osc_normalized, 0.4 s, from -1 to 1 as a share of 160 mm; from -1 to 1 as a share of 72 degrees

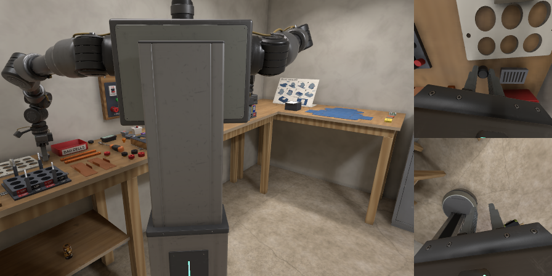R 501 -290 1032, 0 0 -100, 38 -92 0, 27. L 448 681 877, 0 0 -100, 86 51 0, 23. Base. Camera -713 -12 1321, 95 -7 -30, -7 -100 0

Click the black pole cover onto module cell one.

[0.000, 0.000, 0.000, 0.000, 0.000, 0.000, 0.51, -0.010, -0.231, 0.411, -0.004, -0.001, -0.015, 1.00, 0.000, 0.000, 0.000]
